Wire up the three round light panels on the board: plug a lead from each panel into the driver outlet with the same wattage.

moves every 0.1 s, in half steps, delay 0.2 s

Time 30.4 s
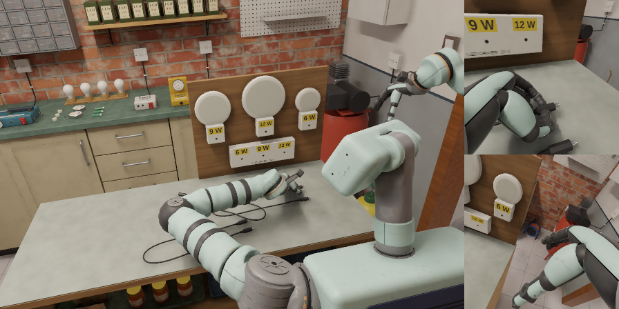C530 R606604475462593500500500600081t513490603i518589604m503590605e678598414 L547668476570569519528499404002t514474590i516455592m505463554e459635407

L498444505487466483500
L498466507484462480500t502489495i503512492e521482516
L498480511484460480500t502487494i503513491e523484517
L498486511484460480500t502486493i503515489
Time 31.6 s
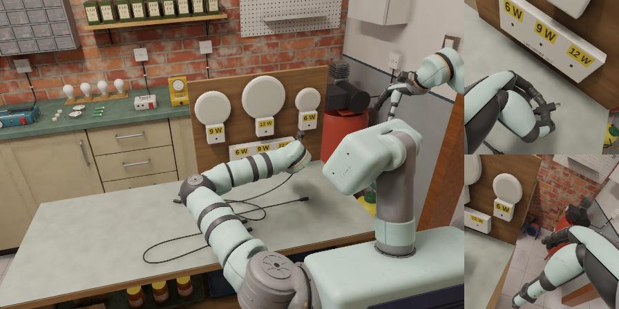C530 R606604475462593500500500600081t513490603i518589604m503590605e678597414 L546654485561553559579450464002t514473591i516455593m505462552e474625416

L498496518485460482500
L498496522484460480500
L494500534487462481500
L490504542488466485500
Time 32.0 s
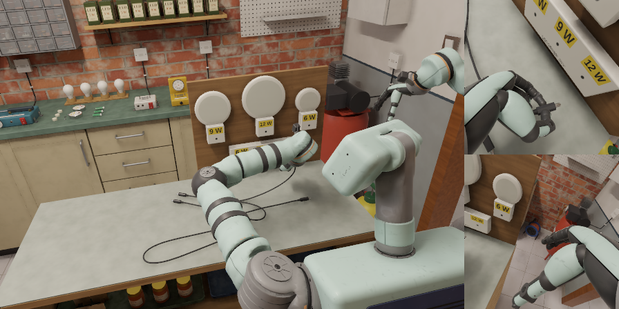C530 R606604475462593500500500600081t513490603i518589604m503590605e678597414 L546654490549553569576435496002t514473591i516455593m505462552e482623420

L490504542492476490500
L490502536498488494500
L492500520
hold
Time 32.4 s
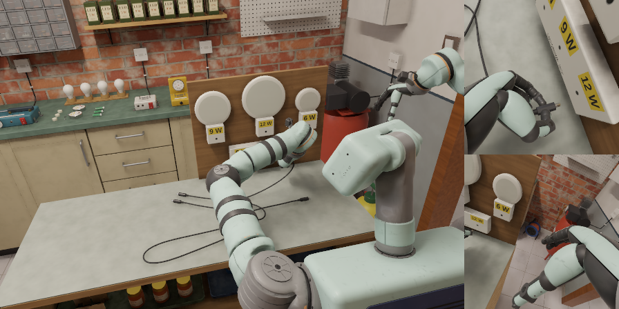C530 R606604475462593500500500600081t513490603i518589604m503590605e678597414 L544656500540555574570430514002t514473591i516455593m505462552e489624423

L499496496500500500500t503486493i504515488
Lt502490496i502512492
Lt502492497i502510493
hold
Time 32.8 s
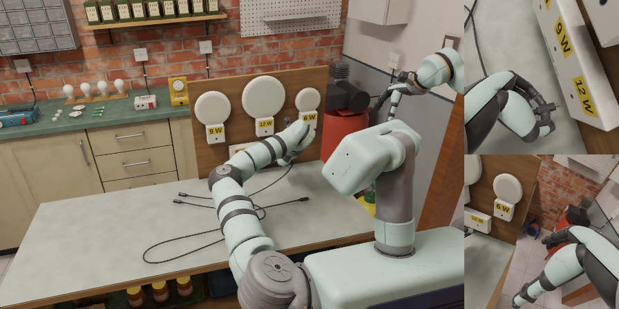C530 R606604475462593500500500600081t513490603i518589604m503590605e678597414 L543656500540555574569430515002t514474591i516455593m505462552e490624423

hold
L494498507502498499500
L490498514502496499500
L489500517500494500500
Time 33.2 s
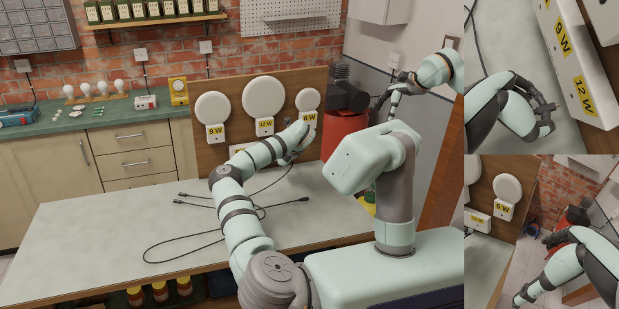C530 R606604475462593500500500600081t513490603i518589604m503590605e678597414 L543656501539554574569429515002t514474591i516455593m505462552e490624423

L491500516500494500500
L495498508
hold
hold
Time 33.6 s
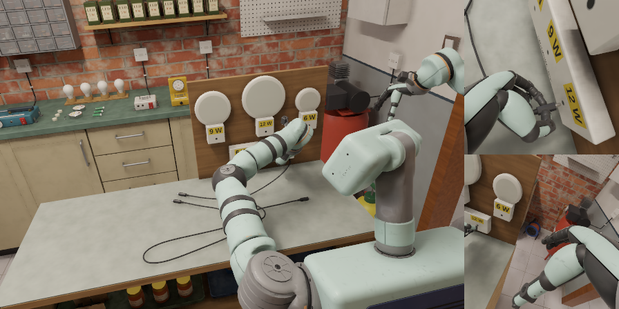C530 R606604475462593500500500600081t513490603i518589604m503590605e678598414 L542656505537554575569429517002t514474591i516455593m505462552e492625424

hold
hold
L499496498497498499500
L499496498493498498500
L498498501
